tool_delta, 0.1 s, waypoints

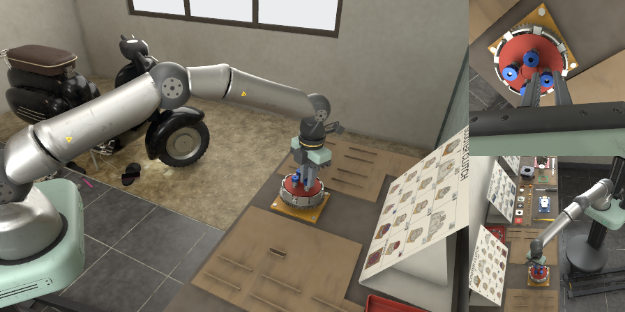R 187 624 797, 0 100 0, 53 0 -85, 18. Base. Camera 1506, -2 56 83, 100 3 0

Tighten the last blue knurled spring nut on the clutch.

R501500499500500499510 B500500500
